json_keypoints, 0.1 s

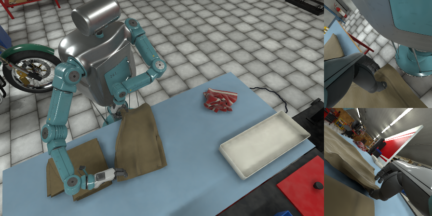R 499 -433 36, 34 40 -85, 55 65 52, 33, tips 15 23 124, 21 71 125, 4 70 125. L 248 -127 30, 22 34 -91, 49 77 41, 33, tips 15 -23 124, 21 -70 126, 4 -71 125. Base. Camera 830 -514 956, -35 48 -81, 83 56 -2
{"right": {"points": [458.7, -481.1, 137.7, 484.6, -449.9, 21.8, 513.4, -415.7, 49.4], "thumb": [15.1, 23.1, 124.4], "index": [20.9, 70.8, 125.3], "middle": [3.9, 70.5, 125.2]}, "left": {"points": [221.2, -168.3, 139.7, 261.0, -107.0, 41.0, 234.9, -147.5, 19.4], "thumb": [15.1, -22.8, 124.3], "index": [21.1, -70.4, 125.7], "middle": [3.8, -70.8, 125.2]}, "base": [0.0, 0.0, 0.000]}

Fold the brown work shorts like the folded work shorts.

{"right": {"points": [463.9, -485.0, 139.3, 489.5, -455.4, 22.7, 518.8, -420.3, 50.3], "thumb": [15.2, 22.1, 124.6], "index": [20.9, 70.7, 125.3], "middle": [4.6, 70.5, 125.4]}, "left": {"points": [220.5, -170.7, 142.5, 258.5, -113.3, 40.7, 230.9, -154.4, 21.1], "thumb": [14.8, -22.6, 124.8], "index": [21.2, -70.3, 125.7], "middle": [3.8, -70.9, 125.2]}, "base": [0.1, 0.2, 0.000]}
